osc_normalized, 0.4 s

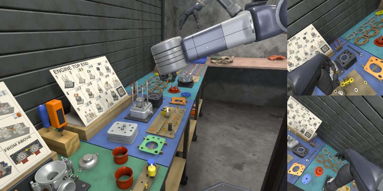R 420 -418 468, 0 0 -100, 100 0 0, 96, tips 15 -12 123, 21 106 124, 4 106 125, -13 107 122, -28 104 102. L 470 -100 185, -1 -15 -99, -98 19 -2, 1, tips 17 -35 106, 18 -57 108, 6 -45 63, -10 -43 56, -22 -42 51. Base. Camera 231 735 457, 39 -84 -37, -91 -41 -4

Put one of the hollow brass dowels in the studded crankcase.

[0.001, 0.002, 0.001, 0.000, 0.000, 0.000, -1.00, 0.000, 0.000, 0.000, 0.000, 0.000, 0.000, 0.000, 0.000, 0.000, 0.000, 0.000, 0.000, 0.000, 0.000, 0.000, 0.402, 0.414, 0.097, -0.003, -0.034, 0.355, 1.00, 0.000, 0.000, 0.000, 0.000, 0.000, 0.000, 0.000, 0.000, 0.000, 0.000, 0.000, 0.000, 0.000, 0.000, 0.000, 0.000, 0.000, 0.000]
